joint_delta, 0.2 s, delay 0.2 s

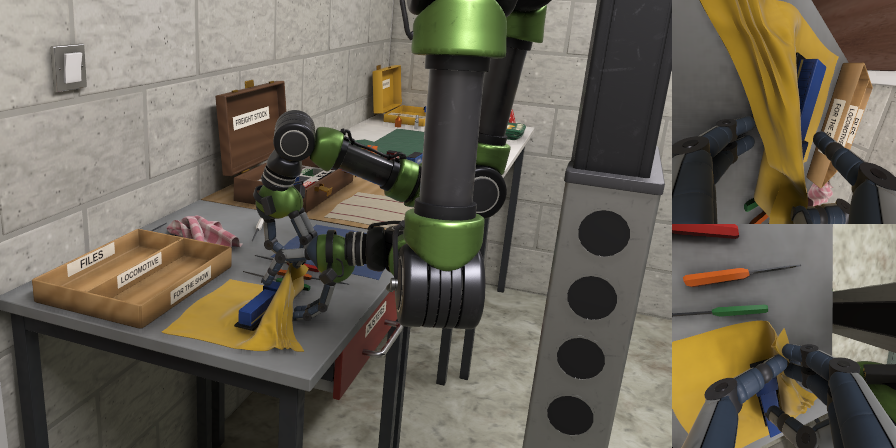R joints -28 0 112 -10 -93 -153, 398 -53 884, -34 0 -94, -94 3 34, 0, tips 0 -5 142, 12 7 144, -12 6 144. L joints -68 -15 98 -86 -81 -84, 385 17 843, 68 17 -71, 69 17 70, 63, tips 0 41 145, 12 -39 147, -12 -40 147. Torso joints 663. Base. Camera -102 1063 1381, 34 -88 -33, -93 -37 5

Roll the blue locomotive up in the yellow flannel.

Rt500506497i500495498m500494498 L527499501497527499501t500500500i500500500m500500500 B500500500
